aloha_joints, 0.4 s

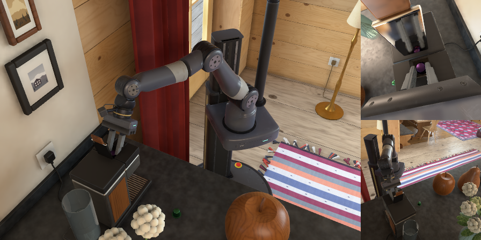R joints 71 42 41 15 67 -28, 326 -623 263, 39 -39 -83, -70 -71 0, 25. Torso joints 523. Camera 1205 -635 1177, -71 20 -68, 29 96 -1
[1.231, 0.732, 0.714, 0.260, 1.166, -0.493, 0.23, 0.523]

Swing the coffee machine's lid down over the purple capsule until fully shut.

[1.235, 0.709, 0.635, 0.315, 1.145, -0.495, 0.20, 0.523]
